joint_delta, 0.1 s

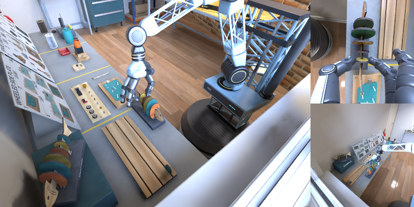R joints 26 19 17 97 16 63 -23, 705 -41 865, 9 32 -94, 99 10 13, 32, tips 0 -29 175, 30 94 176, 0 26 178, -30 93 176. Torso joints 183. Camera 985 522 1439, -38 -60 -71, -86 52 2

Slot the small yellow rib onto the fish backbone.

R500502500504500493498485t500507498i500500500m500489497r500499501
